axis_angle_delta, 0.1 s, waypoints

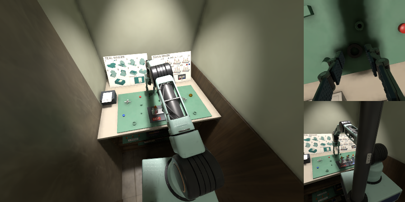R 699 86 44, 0 0 -100, -12 99 0, 46. Base. Camera -2 129 713, 66 -5 -75, -8 -100 0

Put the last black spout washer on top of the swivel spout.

position: 0.0 0.0 -1.2; rotation: 0.24 -0.95 0.22 0.3
